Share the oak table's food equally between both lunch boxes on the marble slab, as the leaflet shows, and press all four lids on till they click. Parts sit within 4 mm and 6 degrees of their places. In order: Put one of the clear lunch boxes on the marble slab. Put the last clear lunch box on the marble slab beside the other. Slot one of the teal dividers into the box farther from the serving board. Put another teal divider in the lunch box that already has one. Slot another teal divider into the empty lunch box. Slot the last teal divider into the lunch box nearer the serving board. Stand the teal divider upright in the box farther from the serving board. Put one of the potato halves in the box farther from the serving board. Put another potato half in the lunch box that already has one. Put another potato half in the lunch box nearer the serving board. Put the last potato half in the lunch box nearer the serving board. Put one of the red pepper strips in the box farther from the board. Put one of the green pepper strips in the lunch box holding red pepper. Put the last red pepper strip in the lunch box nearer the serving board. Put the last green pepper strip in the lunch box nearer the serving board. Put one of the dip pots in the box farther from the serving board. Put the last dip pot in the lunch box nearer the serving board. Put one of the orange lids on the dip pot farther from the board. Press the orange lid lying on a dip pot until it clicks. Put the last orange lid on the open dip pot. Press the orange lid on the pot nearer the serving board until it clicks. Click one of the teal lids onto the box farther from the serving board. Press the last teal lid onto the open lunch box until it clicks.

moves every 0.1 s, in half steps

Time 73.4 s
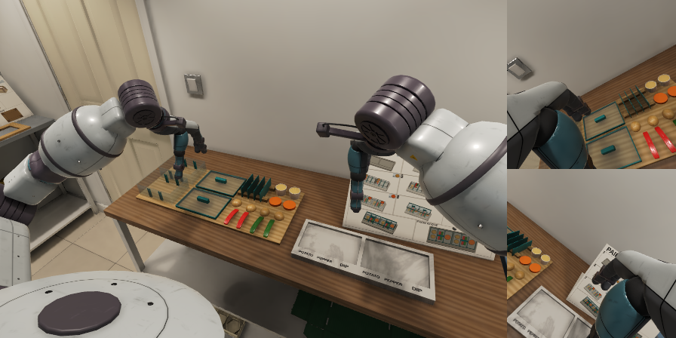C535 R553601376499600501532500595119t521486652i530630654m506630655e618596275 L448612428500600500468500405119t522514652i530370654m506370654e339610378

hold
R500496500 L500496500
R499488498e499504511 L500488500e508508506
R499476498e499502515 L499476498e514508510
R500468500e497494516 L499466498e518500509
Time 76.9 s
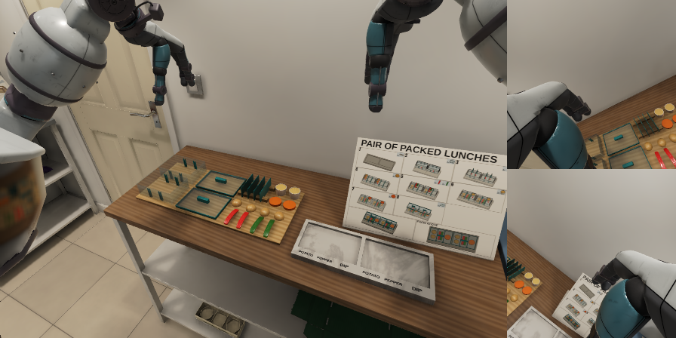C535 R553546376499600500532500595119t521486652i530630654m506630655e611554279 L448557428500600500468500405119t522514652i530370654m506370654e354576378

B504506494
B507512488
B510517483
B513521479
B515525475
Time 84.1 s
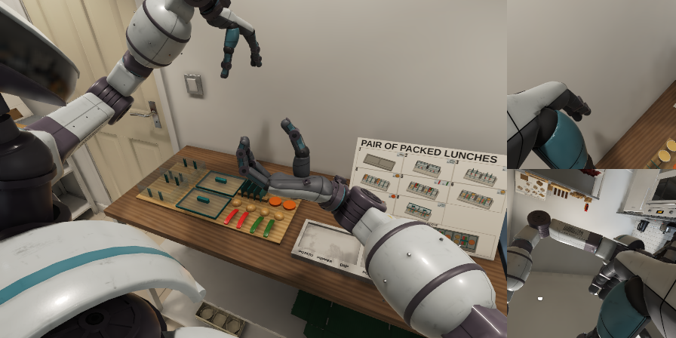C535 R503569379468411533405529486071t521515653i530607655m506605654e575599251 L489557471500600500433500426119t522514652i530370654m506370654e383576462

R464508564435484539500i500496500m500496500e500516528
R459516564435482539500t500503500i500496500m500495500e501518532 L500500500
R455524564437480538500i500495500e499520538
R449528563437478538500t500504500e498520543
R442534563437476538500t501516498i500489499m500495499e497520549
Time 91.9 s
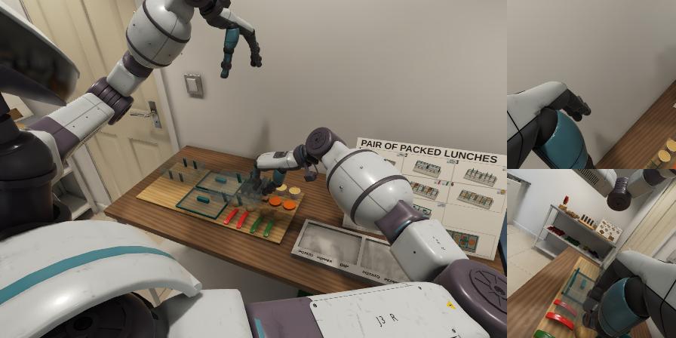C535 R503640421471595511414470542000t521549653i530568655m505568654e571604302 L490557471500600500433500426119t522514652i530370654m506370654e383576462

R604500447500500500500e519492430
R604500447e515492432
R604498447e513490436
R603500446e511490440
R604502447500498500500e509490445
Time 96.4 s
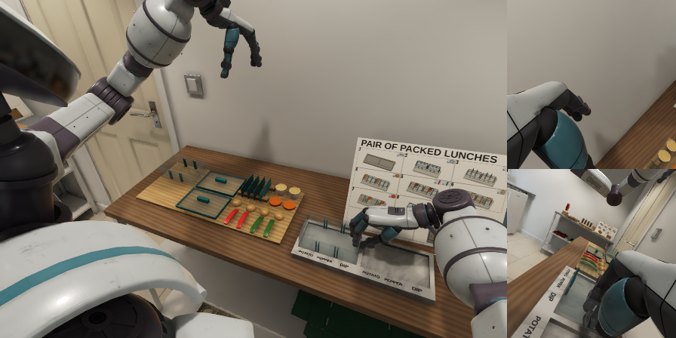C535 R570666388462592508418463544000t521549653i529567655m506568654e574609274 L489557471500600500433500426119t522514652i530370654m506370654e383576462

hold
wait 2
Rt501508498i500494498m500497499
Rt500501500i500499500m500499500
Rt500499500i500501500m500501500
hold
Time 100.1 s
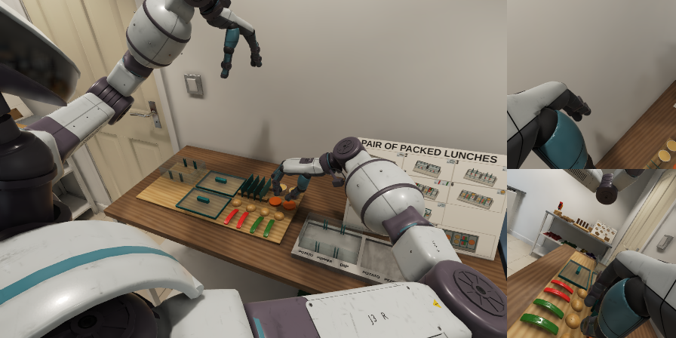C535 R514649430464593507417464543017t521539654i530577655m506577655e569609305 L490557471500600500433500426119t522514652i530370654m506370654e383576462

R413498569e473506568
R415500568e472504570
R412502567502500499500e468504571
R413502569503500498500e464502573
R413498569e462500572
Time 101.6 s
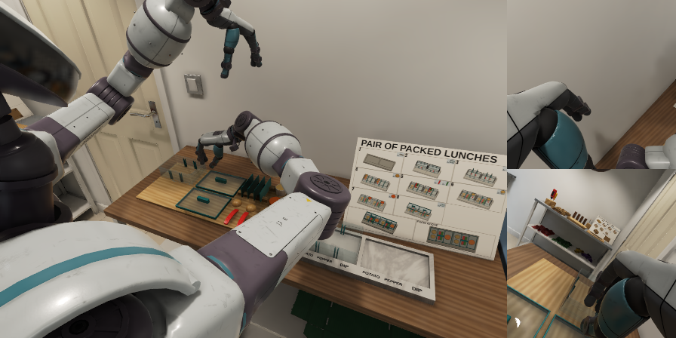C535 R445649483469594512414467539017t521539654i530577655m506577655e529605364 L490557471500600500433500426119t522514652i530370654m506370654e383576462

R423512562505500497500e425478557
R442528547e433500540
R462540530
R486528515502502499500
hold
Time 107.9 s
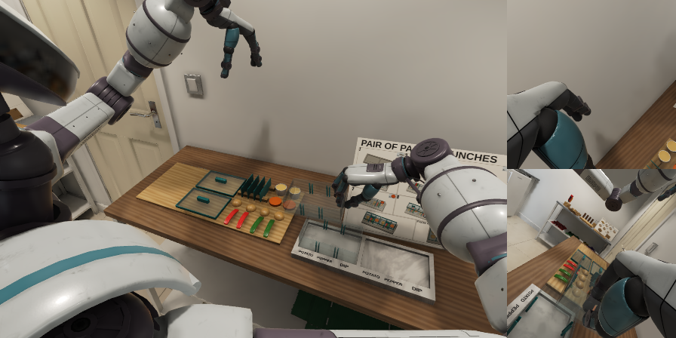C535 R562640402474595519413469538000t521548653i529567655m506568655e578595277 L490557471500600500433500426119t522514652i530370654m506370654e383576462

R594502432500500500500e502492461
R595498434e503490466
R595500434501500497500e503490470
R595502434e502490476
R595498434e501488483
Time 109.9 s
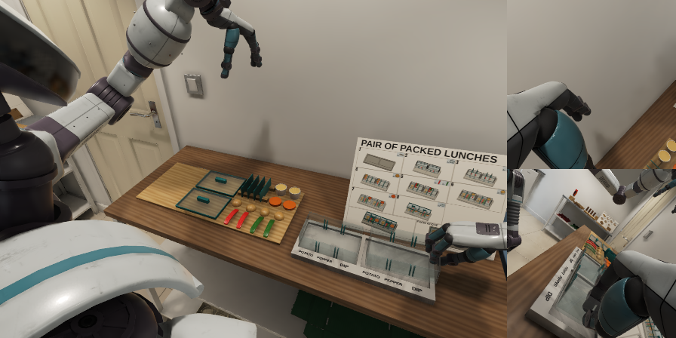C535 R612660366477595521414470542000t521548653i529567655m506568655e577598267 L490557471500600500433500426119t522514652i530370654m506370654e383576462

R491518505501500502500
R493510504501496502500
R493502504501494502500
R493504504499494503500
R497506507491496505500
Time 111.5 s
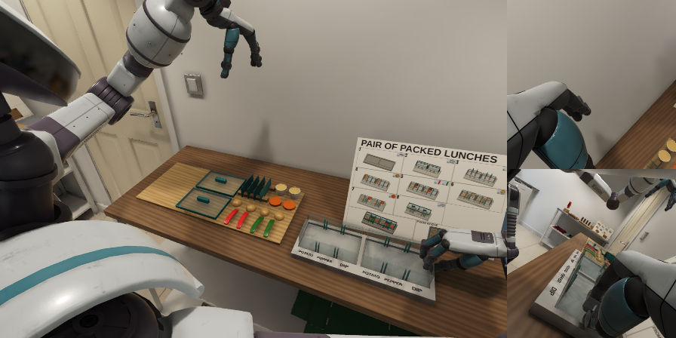C535 R611667368465592517418461542000t521548653i529568655m506568655e576603279 L490557471500600500433500426119t522514652i530370654m506370654e383576462

Rt500499500i500501500m500501500
hold
Rt500499500i500501500m500501500
Ri500501500m500501500
Rt501497500i500503500m500503500
Rt501495500i500505500m500505500
Rt501494500
Rt500498500
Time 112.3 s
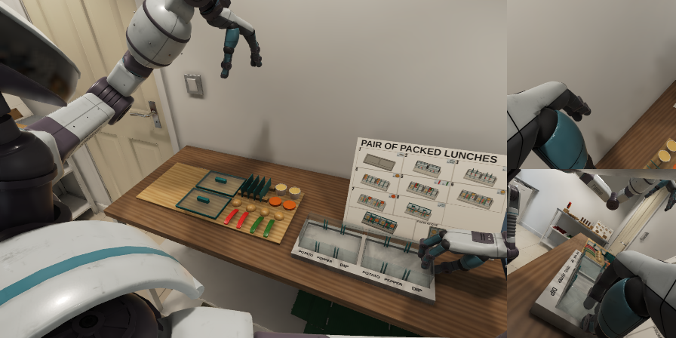C535 R611667367465592517418461542011t521542653i529573655m506574655e576603278 L490557471500600500433500426119t522514652i530370654m506370654e383576462

R500496500
R502480499
R502460499
R500452500
R498456501
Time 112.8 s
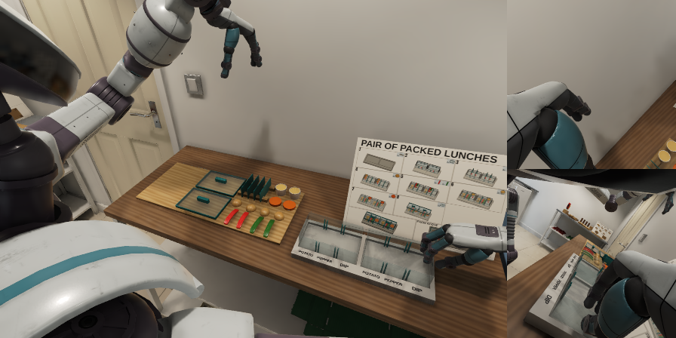C535 R611661367465592517418461542012t521542653i529574655m506574655e576600276 L490557471500600500433500426119t522514652i530370654m506370654e383576462

R500474500
hold
hold
hold
R491474508503500501500
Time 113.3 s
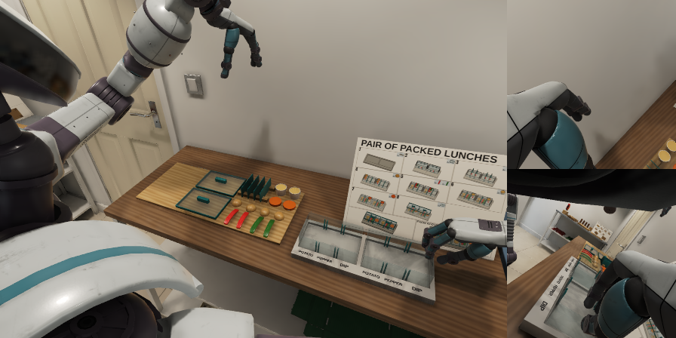C535 R611657368465592517418461542012t521542653i529574655m506574655e577599275 L490557471500600500433500426119t522514652i530370654m506370654e383576462

R474452518505500501500t500501500i500499500m500499500e504484476
R450456537513500502500e503492475
R431478556517498506500e496508481
R421494566520498507500
R420502569520498507500
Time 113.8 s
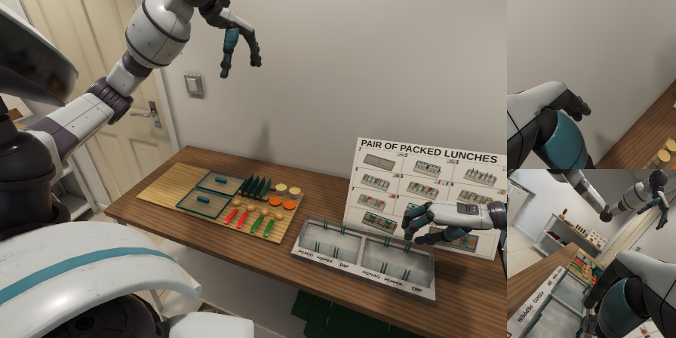C535 R597649379463589527419455536010t521543653i529573655m506574655e577600271 L489557471500600500433500426119t522514652i530370654m506370654e383576462

R420502569520498507500e491530501
R419502567520498507500e490528506
R416502566520498507500e490528511
R417502568519498505500e489528516
R418502570514498503500e490528522
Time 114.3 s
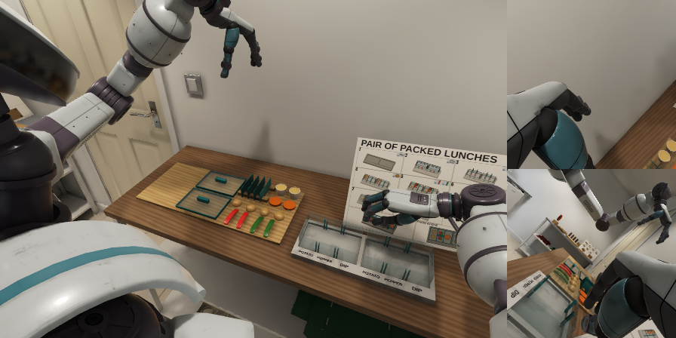C535 R576649397458581540420446526010t521543653i529573655m506574655e575607273 L489557471500600500433500426119t522514652i530370654m506370654e383576462

R419502572511500503500e490526529
R419502572508500502500e490522534
R417498571504500500500e490516538
R416500569e492514545
R417500571499500498500e492508549
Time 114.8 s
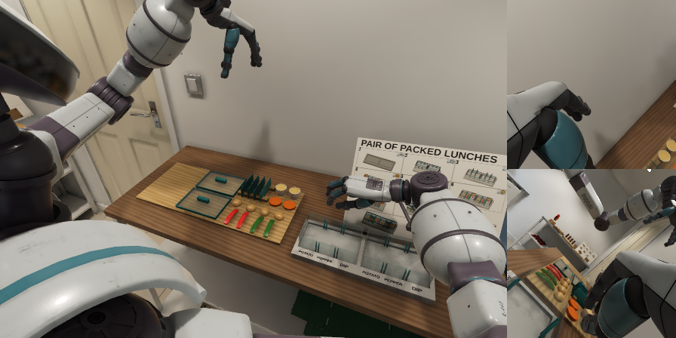C535 R554649416457579544420444523010t521543653i529573655m506574655e572611283 L490557471500600500433500426119t522514652i530370654m506370654e383576462

R418500573495502496500e493502555
R418498573490502495500e491496559
R418498573487502494500e491490566
R418498573484502493500e490482573
R418498573481504492500e489476579
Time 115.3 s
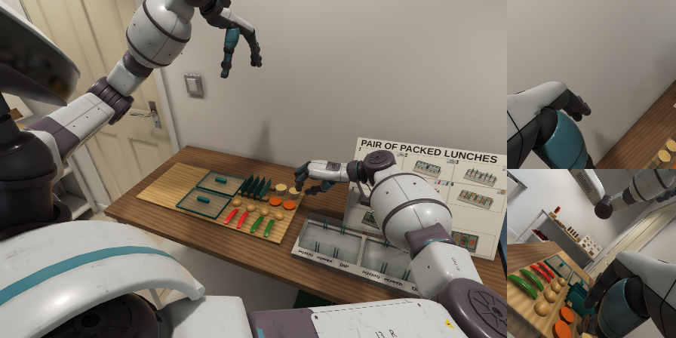C535 R533650434462585536418451529010t521543653i529573655m506574655e570610300 L490557471500600500433500426119t522514652i530370654m506370654e383576462

R417496575481504492500e483470585
R417496575480502491500e477468593
R418500573480502491500e471468596
R421508571480502491500e466470595
R429514564483502491500e462476588
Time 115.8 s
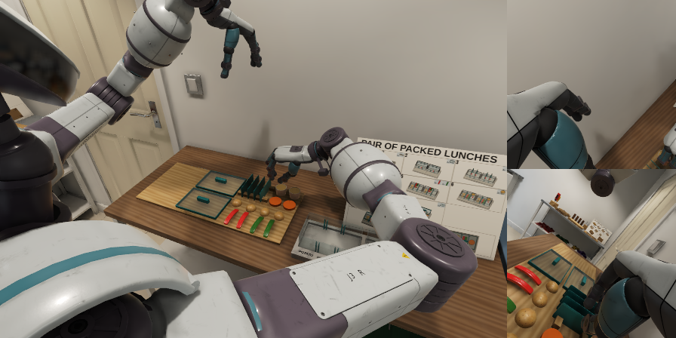C535 R511650453469593520415464539010t521543653i529573655m506574655e563602325 L489557471500600500433500426119t522514652i530370654m506370654e383576462

R446528546487500494500e463492567
R468540528492500495500e472506543
R487530513e487508517
hold
hold
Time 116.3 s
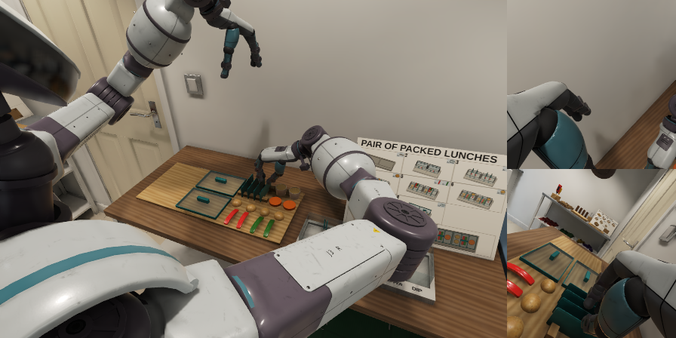C535 R503657460472595513414469541010t521543653i529573655m506574655e557601335 L490557471500600500433500426119t522514652i530370654m506370654e383576462

hold
R498516501
R499532503
R498540501
R501536502
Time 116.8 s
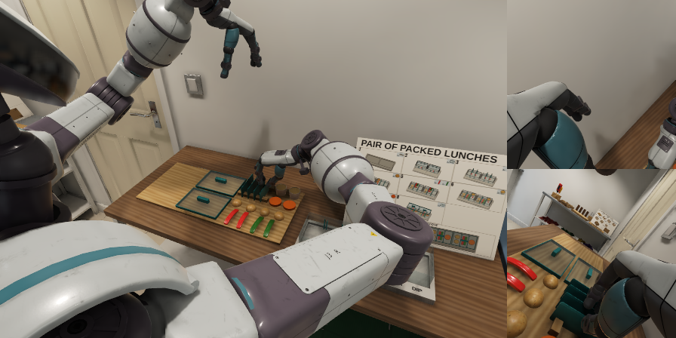C535 R503662460472595513414469541010t521543653i529573655m506574655e556605336 L489557471500600500433500426119t522514652i530370654m506370654e383576462

R500522500
R500508500
hold
Rt500502500i500497500m500497500
Rt500505500i500494500m500494500
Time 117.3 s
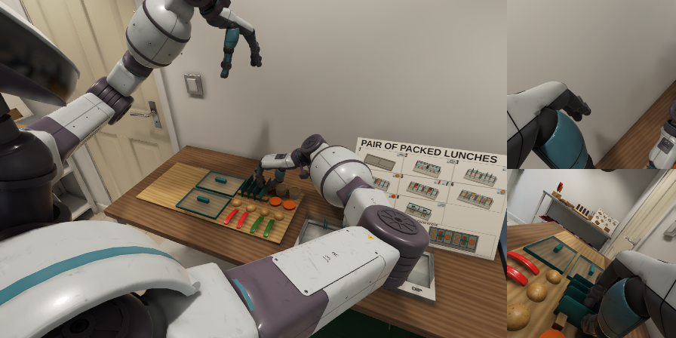C535 R503665460472595514414469541009t521543653i529573655m506573655e555606336 L489557471500600500433500426119t522514652i530370654m506370654e383576462

hold
Rt500505500i500494499m500494499
Rt500500499i500498499m500498499
Rt500505499i500496499m500498499
Rt501510497i500494498m500498499
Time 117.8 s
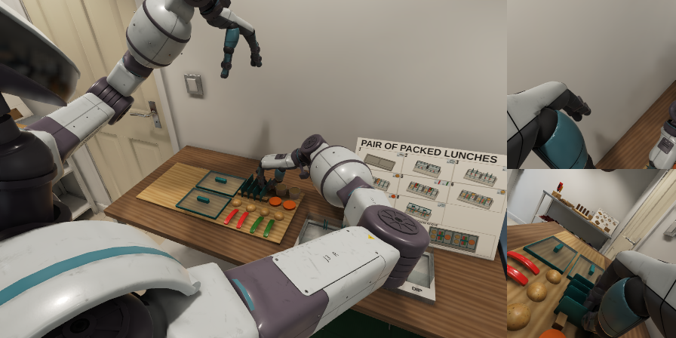C535 R503665460472595514414469541001t521546653i529567655m505567655e555606336 L490557471500600500433500426119t522514652i530370654m506370654e383576462

Rt501513496i500493497m501497498
hold
R500494500t501512496i500492497m501495498
R500468500e509478499
R499440498e515464498
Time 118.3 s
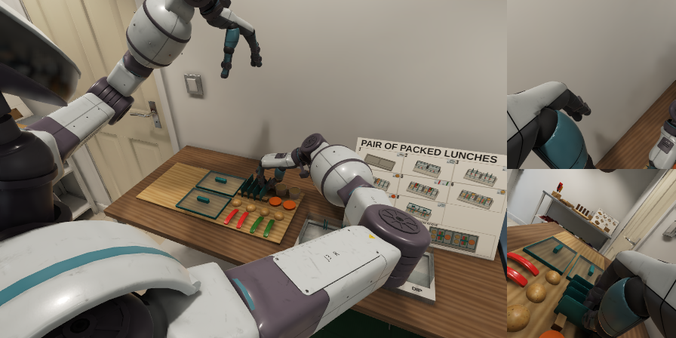C535 R503662460472595513414469541000t522548653i530567654m506567654e556605336 L490557471500600500433500426119t522514652i530370654m506370654e383576462

R502420496e517456494
R508418490e522458489
R528426474e530462473
R548446452e537474452
R565468438500500500500e540484434
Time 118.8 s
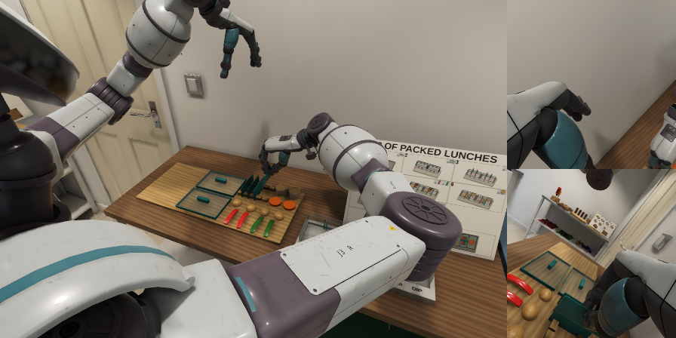C535 R509643455473595514414470541000t522548653i530566654m506567654e563594329 L489557471500600500433500426119t522514652i530370654m506370654e383576462

R573488428e537494426
R578498423e535500423
R578498423e534498424
R576502424499500498500e529498424
R576500424e526496426
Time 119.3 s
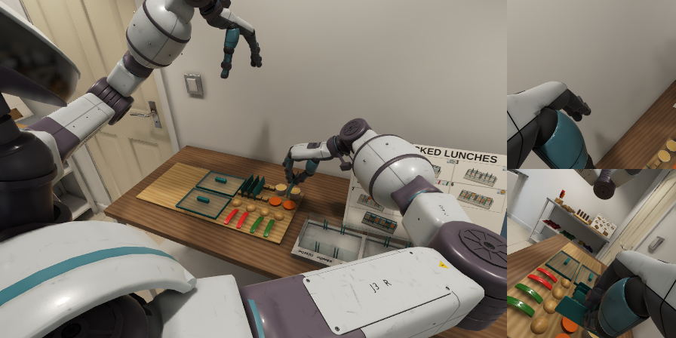C535 R529642435474595515414470542000t522548653i530566654m506567654e572593309 L490558471500600500433500426119t522514652i530370654m506370654e383576462

R576498424499498498500e522492428
R577500422498498497500e521492429
R576500424500500496500e518490429
R577498426500500496500e513488429
R576498424499500494500e511488433
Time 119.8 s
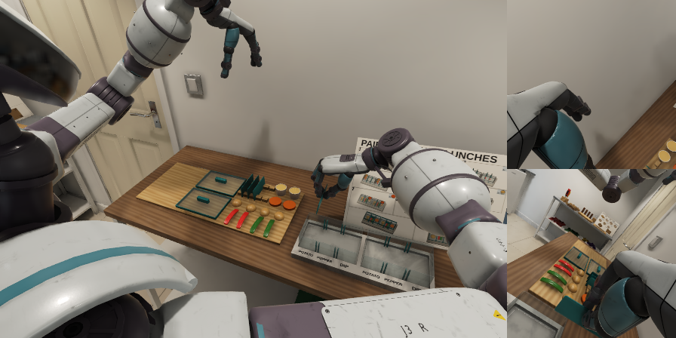C535 R549641415477596515413472541000t522548653i530566654m506567654e577591289 L490557471500600500433500426119t522514652i530370654m506370654e383576462

R576498424499500494500e510484431
R576500424500500493500
R576498424500500493500
R576500424499500491500e504486437
R574500425499500491500e502482438
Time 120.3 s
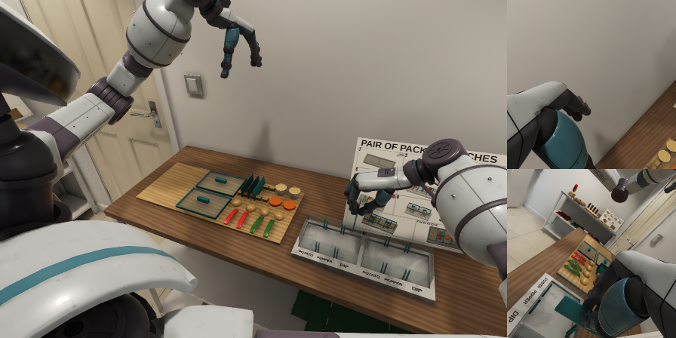C535 R569641395483597516412478541000t522548653i530566654m506567654e579588271 L490557471500600500433500426119t522514652i530370654m506370654e383576462

R572502426499500491500e500484442
R570508430499502491500e498490445
R553526448500502493500e496500463
R533540469t502512496e496508481
R513530487
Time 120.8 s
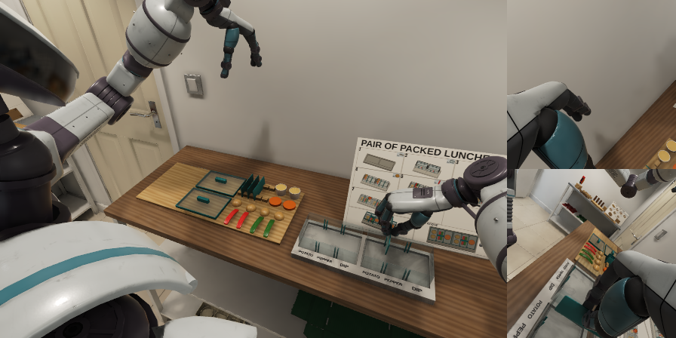C535 R585646380489598517411483542000t522548653i530566654m506567654e579587259 L489557470500600500433500426119t522514652i530370654m506370654e383576462

hold
hold
hold
hold
hold
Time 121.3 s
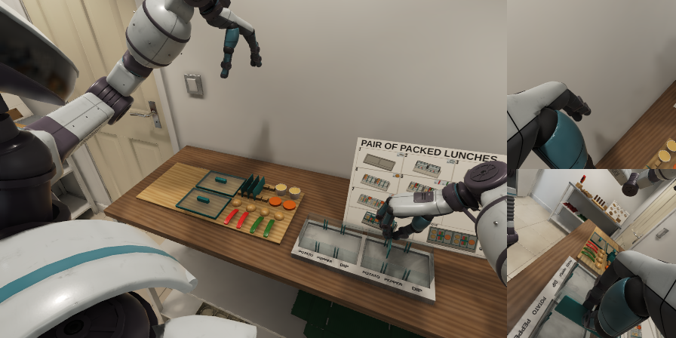C535 R585647379490598517411483542000t522548653i530566654m506567654e579587259 L489557471500600500433500426119t522514652i530370654m506370654e383576462

R501512502501498497500
R501522502
R500522500496498500500
R499514498492500502500
R501514502490500503500
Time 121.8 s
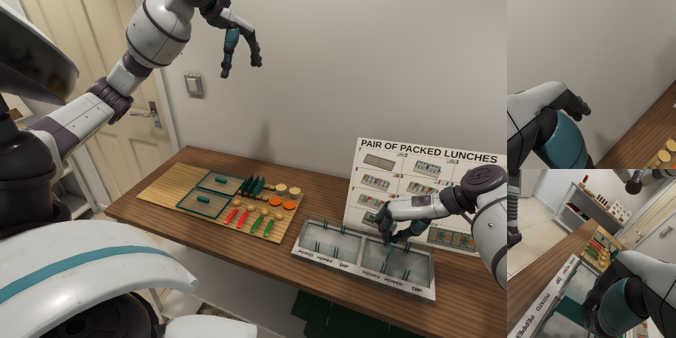C535 R585651379490598514410484542000t522548653i530566654m506566654e579589261 L490557471500600500433500426119t522514652i530370654m506370654e383575462

R502520503490500503500
R501524506491500505500
R503528505493500504500
R502536503
R501540502m500497499
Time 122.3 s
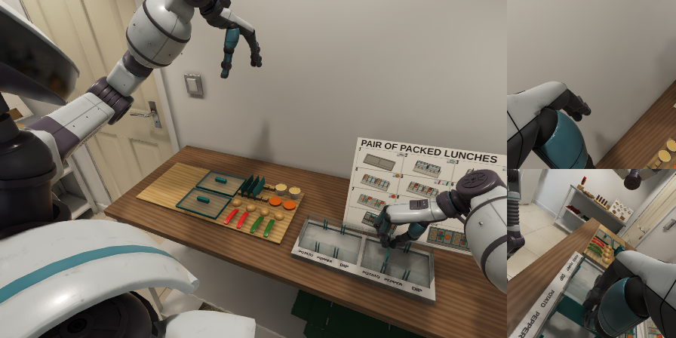C535 R586658380486599508411484542000t522548653i530566654m506566654e578592267 L490557471500600500433500426119t522514652i530370654m506370654e383576462

R500534500e500508507
R502524499
R500512500
hold
hold
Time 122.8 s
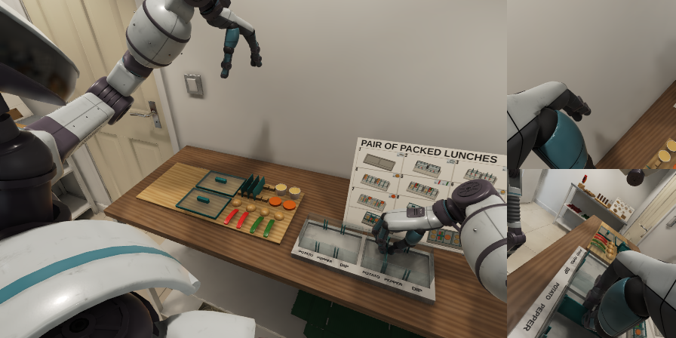C535 R586664380486599508411484542000t522548653i530566654m506567655e578593268 L490557471500600500433500426119t522514652i530370654m506370654e383576462

hold
Rt501506498i500496499m500498499
Rt501500500i500499500m500499500
Rt500499500i500501500m500501500
hold
Rt500500499i500501500m500502500
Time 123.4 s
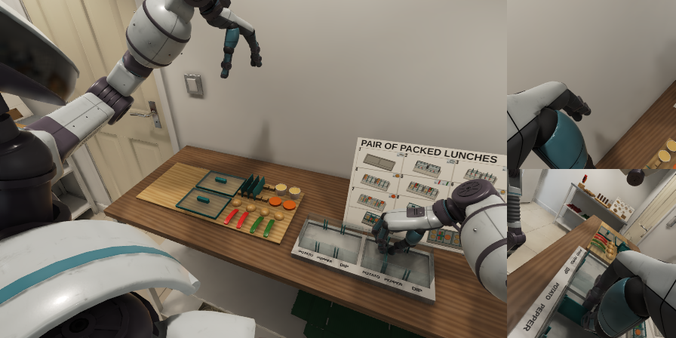C535 R586663380486599508411484542001t522546653i530567655m506568655e578593268 L490557471500600500433500426119t522514652i530370654m506370654e383576462

R500502500t500499500i500502500m500502500
Rt500496500i500505500m500504500
hold
Rt500498500m500504500
hold
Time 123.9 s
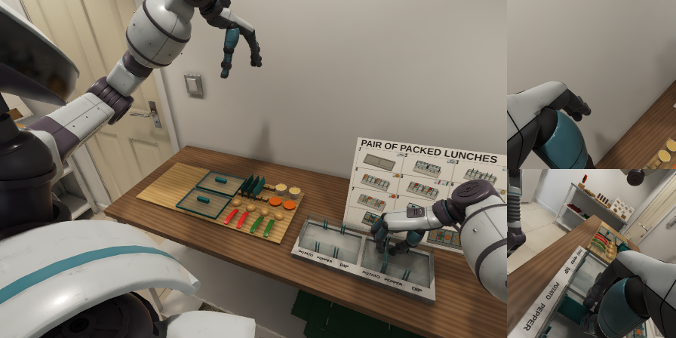C535 R586664380486599508411484542009t522542653i530572655m506572655e578593268 L490557471500600500433500426119t522514652i530370654m506370654e383576462

R500488500
R500468500
R500454500t499500500
R499452498
R499464498498500501500
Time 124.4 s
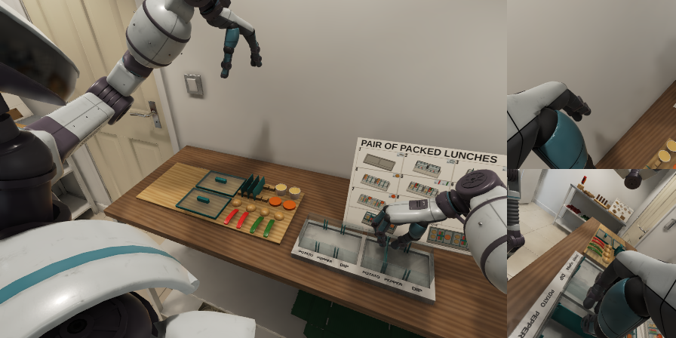C535 R585656380487599508411484542010t521542653i530573655m506574655e579591266 L489557471500600500433500426119t522514652i530370654m506370654e383576462

R500484500
hold
hold
hold
R481484516501500502500e502490508
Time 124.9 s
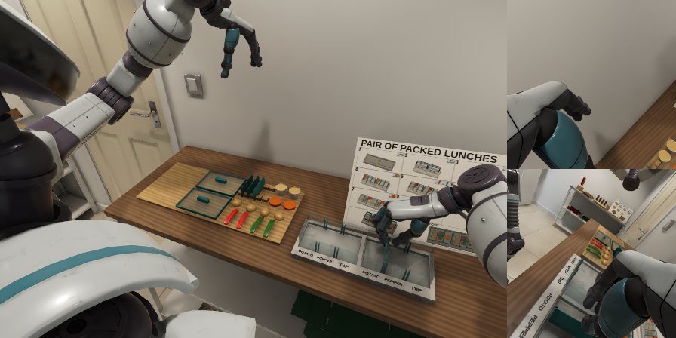C535 R586654380486599507411484543010t521542653i530573655m506574655e579590266 L490557471500600500433500426119t522514652i530370654m506370654e383576462

R461472535502500503500e503488517
R441476557502500503500e502498531
R431492567501500506500e499510540
R425500573502500508500e497514549
R425498573504500507500e495514550
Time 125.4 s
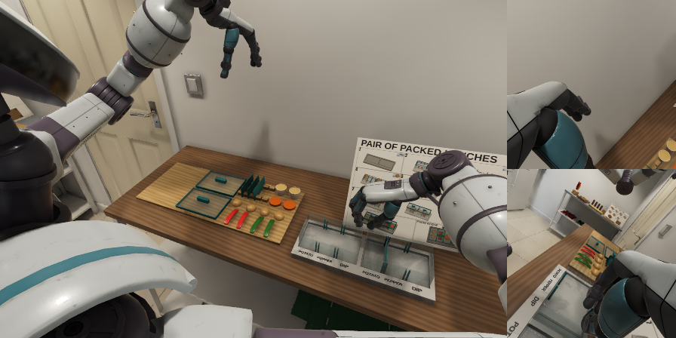C535 R570650394482598509412480542010t521542653i530573655m506574655e579590275 L489557471500600500433500426119t522514652i530370654m506370654e383576462

R424500571504500507500e493516551
R424500571504500507500e492516554
R424500571503500505500e491514555
R422500572503500505500e490514557
R423500574503500505500e488514558
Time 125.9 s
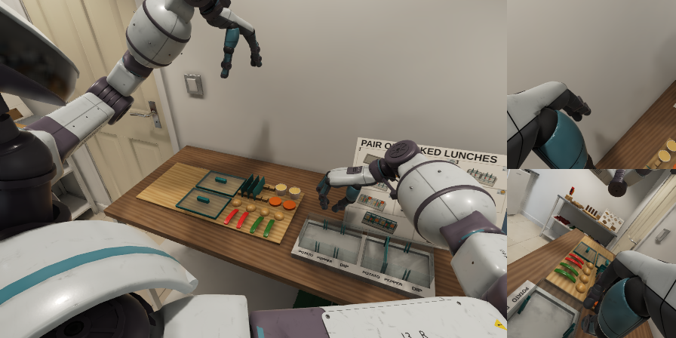C535 R550649414477597511413474542010t521542653i530573655m506574655e577594290 L490557471500600500433500426119t522514652i530370654m506370654e383576462

R425500573503500505500e485514560
R425500573e481512562
R424500571504500502500e480510563
R422502572e478510564
R422500572e476508568
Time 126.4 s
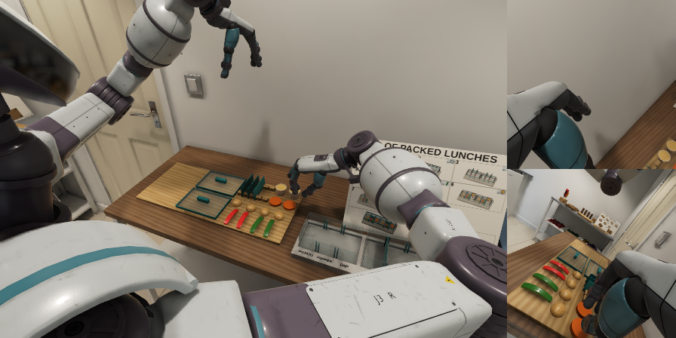C535 R529650433474596512414471541010t521542653i530573655m506574655e572597308 L490557471500600500433500426119t522514652i530370654m506370654e383576462

R422498572501502502500e472506570
R425500573e469504570
R424502571e466504572
R424504571503500501500e462506572
R427508569e459508569
